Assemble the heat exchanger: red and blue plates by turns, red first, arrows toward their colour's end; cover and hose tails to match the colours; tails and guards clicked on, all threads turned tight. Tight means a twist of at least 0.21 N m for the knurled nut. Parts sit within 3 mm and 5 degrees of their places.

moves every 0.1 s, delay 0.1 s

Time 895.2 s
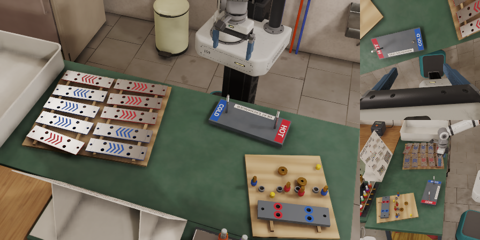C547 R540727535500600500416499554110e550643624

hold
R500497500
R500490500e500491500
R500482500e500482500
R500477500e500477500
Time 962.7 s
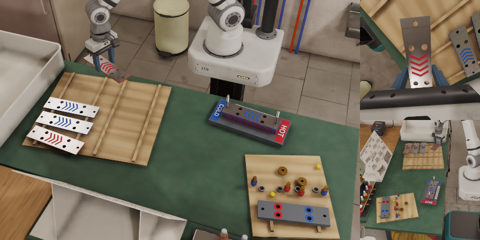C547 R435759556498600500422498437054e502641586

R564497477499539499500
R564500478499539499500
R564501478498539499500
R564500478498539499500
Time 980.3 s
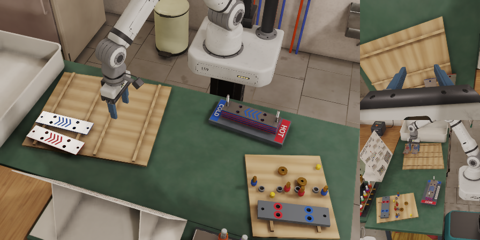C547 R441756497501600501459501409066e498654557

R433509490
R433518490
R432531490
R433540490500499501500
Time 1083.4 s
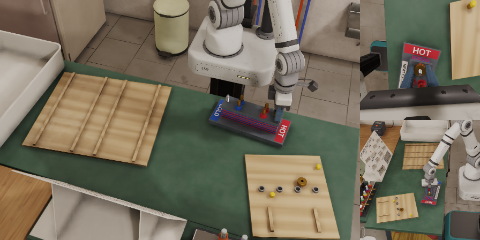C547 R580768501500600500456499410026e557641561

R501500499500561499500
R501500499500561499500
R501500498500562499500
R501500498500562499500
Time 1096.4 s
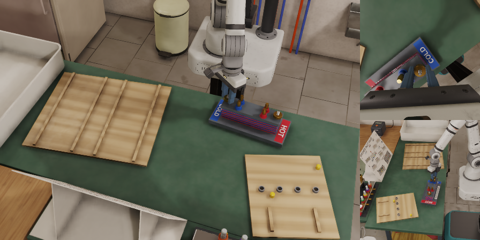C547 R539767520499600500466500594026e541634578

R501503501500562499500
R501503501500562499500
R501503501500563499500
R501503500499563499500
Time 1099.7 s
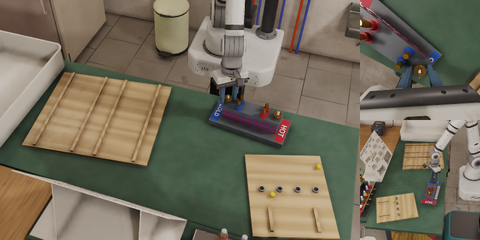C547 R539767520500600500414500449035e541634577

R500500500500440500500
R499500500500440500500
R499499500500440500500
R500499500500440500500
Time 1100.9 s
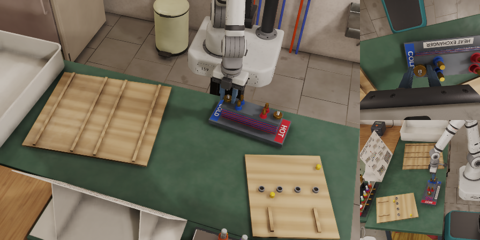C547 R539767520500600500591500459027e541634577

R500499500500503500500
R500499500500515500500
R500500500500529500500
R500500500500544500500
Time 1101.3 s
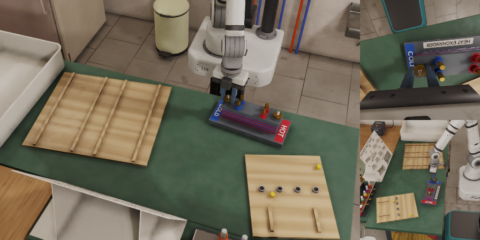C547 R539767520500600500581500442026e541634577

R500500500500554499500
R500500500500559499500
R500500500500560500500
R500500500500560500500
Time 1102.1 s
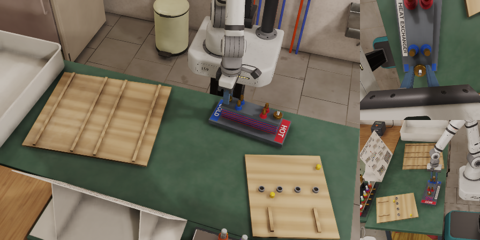C547 R539767520500600500435500424026e541634577

R500500499500561500500
R500500499500561500500
R500500499500560499500
R500500499500560499500
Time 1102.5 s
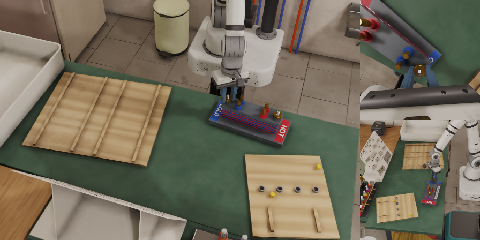C547 R539767521500600500401500489026e541634577

R500500499500560499500
R499500499500560499500
R499500499500560499500
R499500499500560499500
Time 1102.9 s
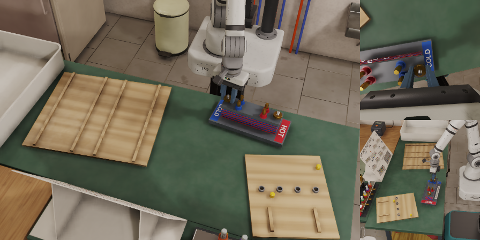C547 R539768520500600500434500575026e541634577

R499500499500560500500
R499500499500561500500
R499500499500561500500
R499500500500560500500
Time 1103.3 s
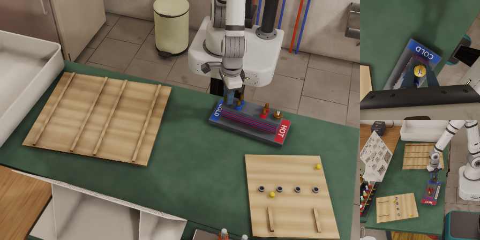C547 R539768520500600500513500599026e541634577

R499500500500560500500
R499500500500560500500
R499500500500559500500
R499500500500551500500
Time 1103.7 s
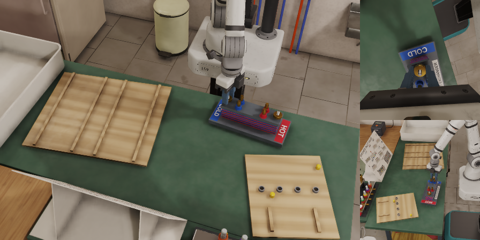C547 R539768520500600500577500564026e541634577

R499500500500540500510
R499500500500523500509
hold
hold
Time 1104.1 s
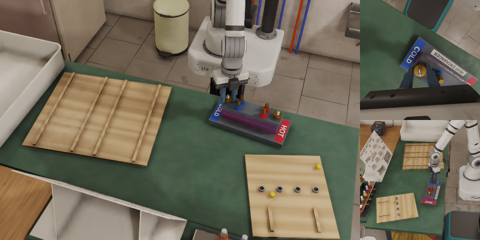C547 R539768520500600500598500521035e541634577

hold
hold
R500500500500486500500
R500500500500470500500
R500500500500455500500
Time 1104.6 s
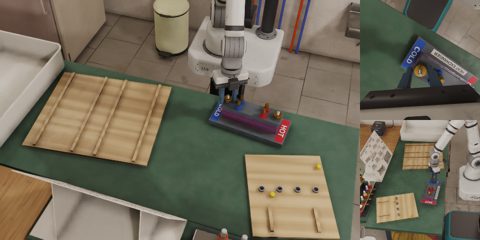C547 R539768520500600500594500534035e541635577

R500499500500446500500
R500499501500441500500
R500500501500440500500
R500500500500440500500
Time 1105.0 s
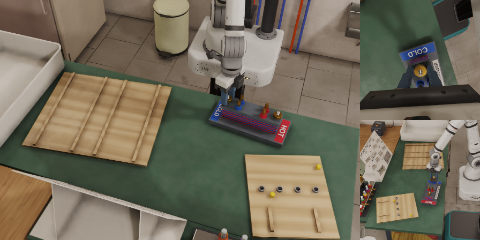C547 R539768520500600500535500594035e541634577

R500500500500440500500
R500500500500440500500
R500500500500440500500
R500500500500440500500
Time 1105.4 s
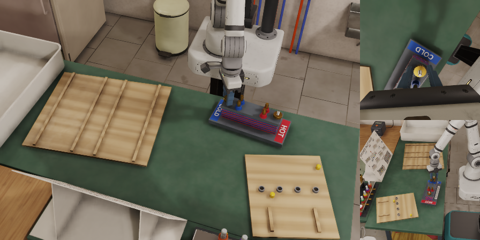C547 R539768520500600500452500588035e541634577

R500500500500440500500
R500500501500440500500
R500500500500440500500
R500500500499440500500
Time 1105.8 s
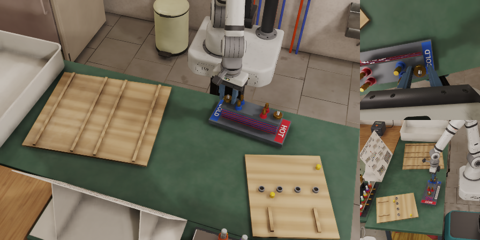C547 R539768520500600500405500532035e541634577

R500500500499440500500
R500499501500440500500
R500499500500439501500
R500500500500439501500
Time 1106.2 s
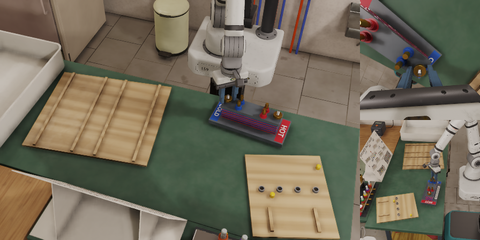C547 R539768521500600500414500449035e541634577

R501500500500440500500
R501500500500440500500
R500500500500440500500
R500500501500440500500
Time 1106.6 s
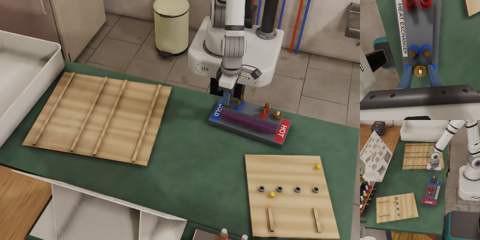C547 R539768520500600500493500400035e541634577

R500500500499440500500
R500500500499440500500
R500500500500442501500
R500500500500449501500
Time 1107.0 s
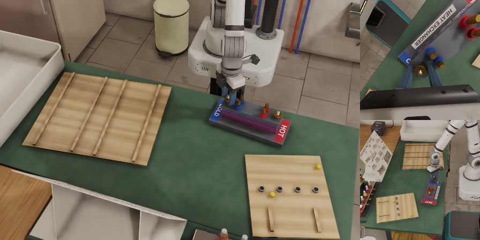C547 R539768521500600500562500422035e541634577

R500500500500460500478
R500499501500477500500
hold
R500500500
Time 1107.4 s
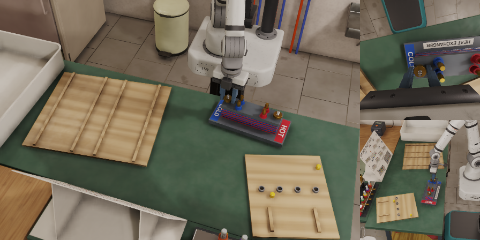C547 R539768521500600500591500459027e541634577

R500500500500503500500
R500500500500515499500
R500500500500529499500
R500500500500544500500
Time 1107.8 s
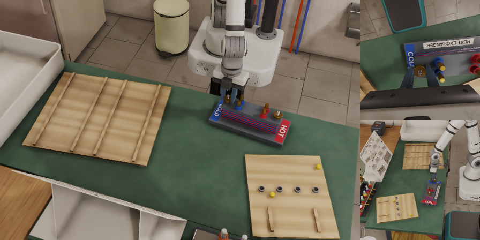C547 R539768521500600500585500447026e541634577

R500500500500554499500
R500500500500559499500
R500500500500560500500
R499500500500560500500
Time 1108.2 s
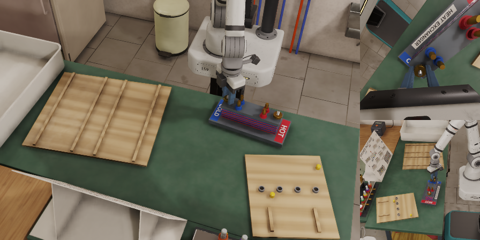C547 R539768520500600500525500403026e541634577

R499500501500560500500
R499500501500560500500
R499500501500560500500
R499500501500560500500
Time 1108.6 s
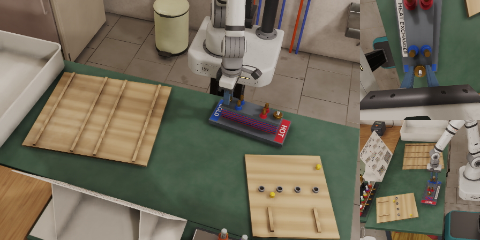C547 R539768520500600500435500424026e541634577

R500500501500560500500
R500500501500560500500
R500500501500560499500
R500500501500560499500
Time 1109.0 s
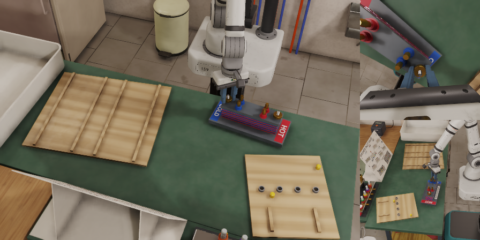C547 R539768520500600500401500488026e541634577

R500500501500560500500
R500500501500560500500
R500500501500560499500
R501500501500560499500
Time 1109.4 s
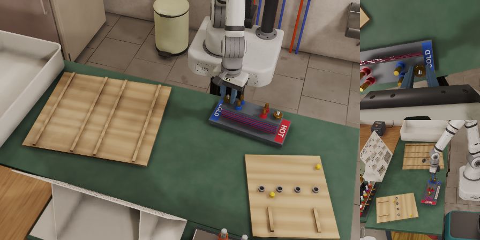C547 R539768520500600500426500567026e541634577

R501500501500561499500
R501500501500561499500
R501500501500560499500
R501500501500560499500
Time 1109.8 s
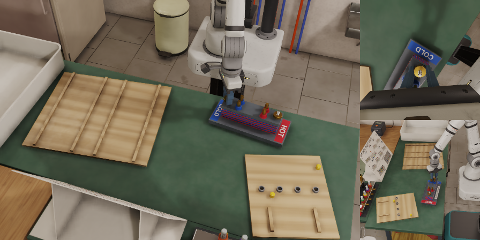C547 R539768520500600500503500600026e541635577

R501500501500560499500
R501500500500560500500
R501500500500559500500
R501500500500551500500
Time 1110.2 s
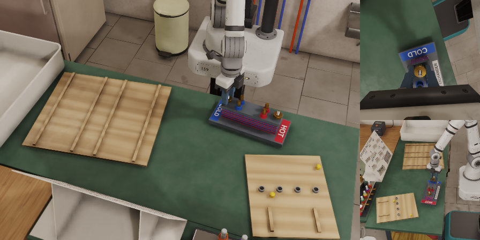C547 R539768521500600500583500556026e541635577

R501500500500540500510
R500500500500523500509
hold
R500500500
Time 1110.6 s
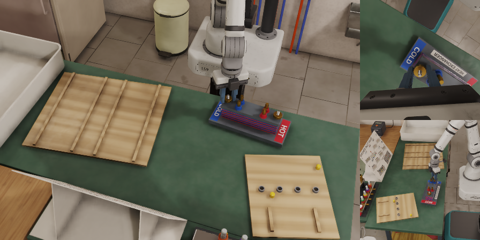C547 R539768521500600500598500521035e541635577

hold
hold
R500500500499486500500
R500500500499470500500
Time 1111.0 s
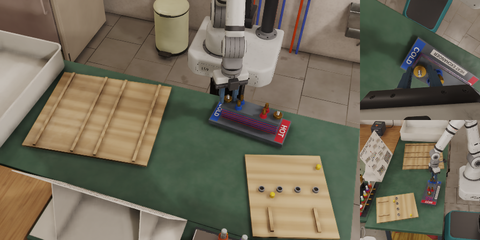C547 R539768521500600500594500534035e541635577

R500499500500455500500
R500499500500446500500
R500500500500441500500
R500500500500440500500
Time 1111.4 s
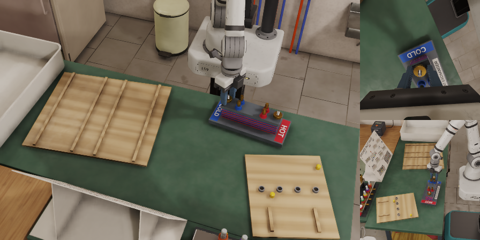C547 R539768521500600500554500584035e541634577

R500500500500440500500
R500500500500440500500
R500500501500440501500
R500500500500440501500
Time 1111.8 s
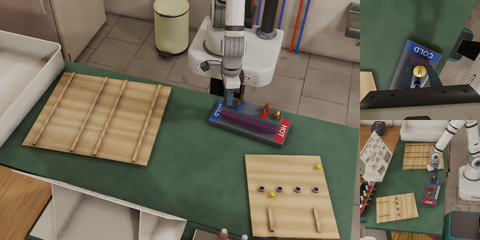C547 R539768521500600500462500592035e541634577

R500500500500440500500
R500500500500440500500
R500500500500440500500
R500499500500439500500
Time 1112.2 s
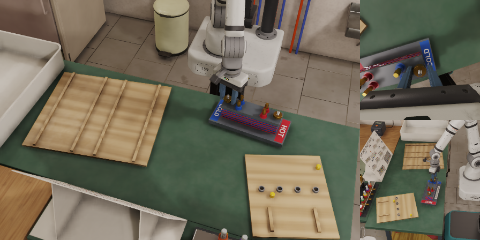C547 R539768521500600500409500542035e541634577

R500500500500439500500
R500500500500440500500
R500500500500440500500
R500500500499440500500
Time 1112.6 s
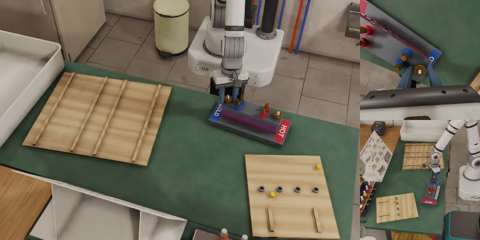C547 R539768520500600500409500458035e541635577

R500500500499440501500
R500499500500440501500
R500499500500440501500
R500500500500440500500
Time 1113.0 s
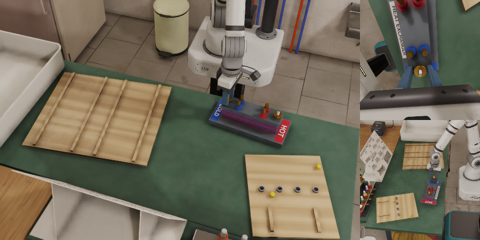C547 R539768520500600500482500402035e541634577

R500500501500440500500
R500500500500440500500
R500500500500440500500
R500500500500441500500
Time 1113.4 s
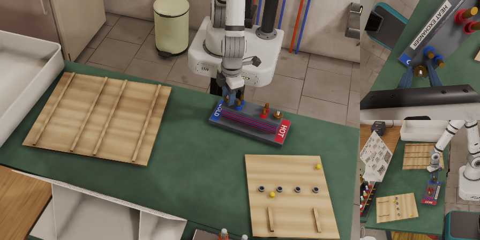C547 R539768521500600500554500416035e541635577

R500500500500449500500
R500500500499460500478
R500500500499477500500
hold
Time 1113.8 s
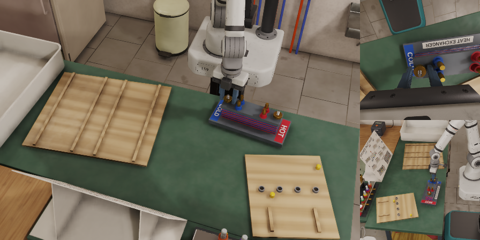C547 R539768521500600500591500459027e541634577

hold
R500500500500503500500
R500500500500514500500
R500500500501529500500
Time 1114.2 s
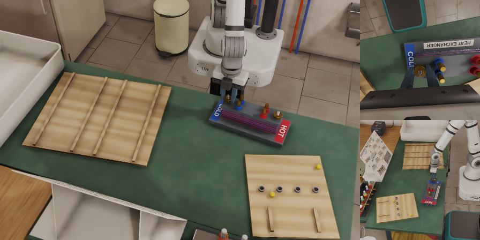C547 R539768521500600500588500453026e541634577

R500500500501544500500
R500500500500554500500
R500500500500559500500
R500500500500560499500
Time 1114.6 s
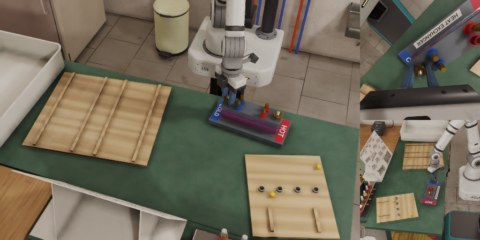C547 R539768520500600500536500407026e541635577

R500500500500560499500
R499500501500560499500
R499500501500560499500
R499500501500561499500
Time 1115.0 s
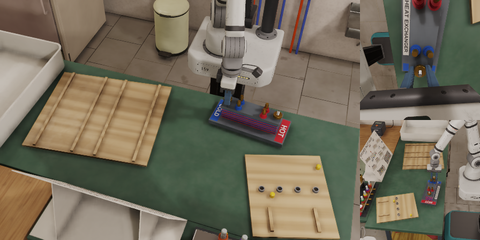C547 R539768520500600500444500417026e541635577

R500500501500561500500
R500500501500560500500
R500500501500560499500
R500500501500560499500
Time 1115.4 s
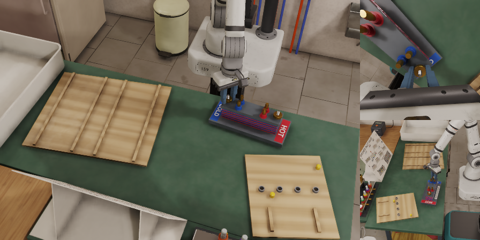C547 R539768520500600500401500488026e541635577

R500500501500560499500
R500500501500560499500
R500500501500560499500
R500500501500561499500
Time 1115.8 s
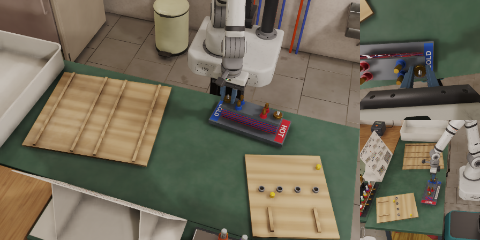C547 R539768520499600500419499558026e541635577

R501500501500561499500
R501500501500560499500
R501500501500560499500
R501500501499560499500
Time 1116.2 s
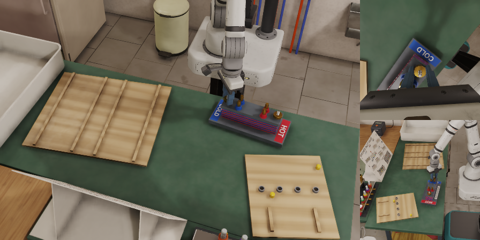C547 R539768520499600501491499600026e541635576

R501500501499560499500
R501500501499560499500
R501500500499561499500
R501500500499559499500
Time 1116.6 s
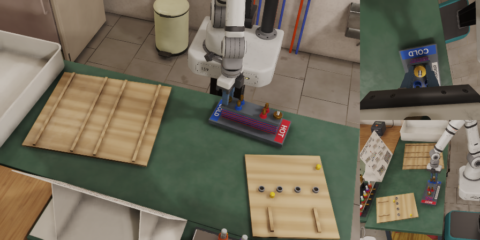C547 R539768521500600501569500572026e541635576

R501500500499551499500
R500500500500540500510
R500500500500523500509
hold
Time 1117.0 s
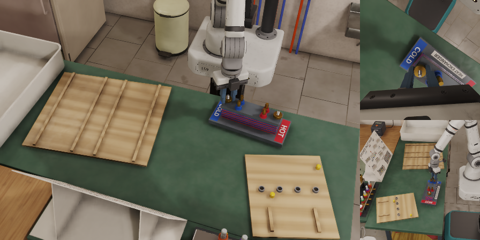C547 R539768521500600500597500522031e541635576

hold
hold
hold
R500500500500486500500
R500500500500470500500
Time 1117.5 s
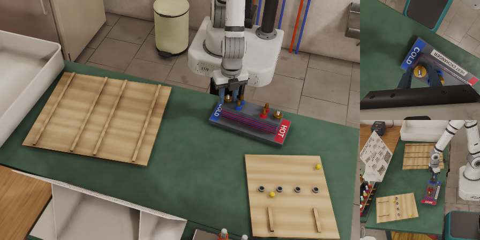C547 R539768521500600500597500524035e541635576

R500500500500455500500
R500499500500446500500
R500499500500441500500
R500499500500440500500
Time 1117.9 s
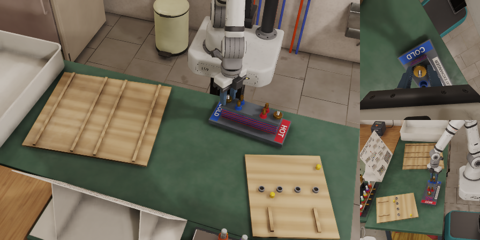C547 R539768521500600500553500585035e541635577

R500500500500440500500
R500500500500440500500
R500500500500440500500
R500500500500440500500
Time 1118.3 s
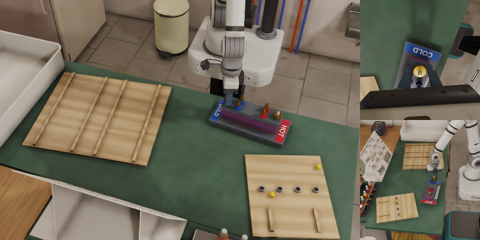C547 R539768520500600500481500598035e541635577

R500500500500440500500
R500500500500440500500
R500500500500440500500
R500499500500440500500
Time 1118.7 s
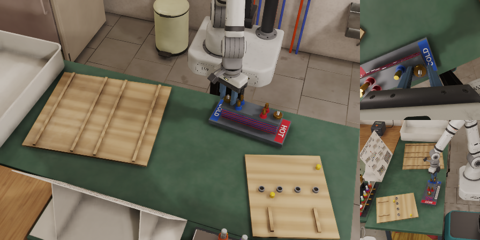C547 R539768520500600500414500551035e541635576

R500499500500440500500
R500500500499440500500
R500500500499440500500
R500500501500440501500
